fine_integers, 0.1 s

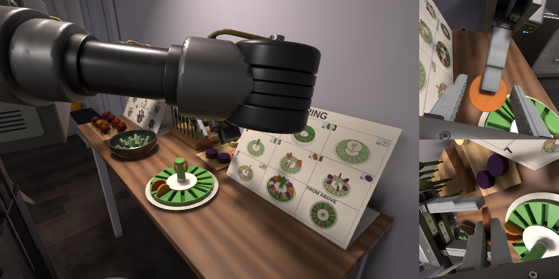R 519 -51 171, 6 71 -71, -6 -70 -71, 6. L 521 -34 171, -8 -92 -39, -100 9 0, 56. Base. Camera 206 -695 497, 37 83 -43, 91 -42 -4
51903,-5074,17148,-23531,1029,-396,630,52065,-3370,17117,14235,-15527,9360,5603,0,0,0

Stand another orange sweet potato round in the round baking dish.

51858,-5034,17140,-23531,1017,-401,394,52054,-3388,17108,14240,-15539,9367,5975,-1,2,-4
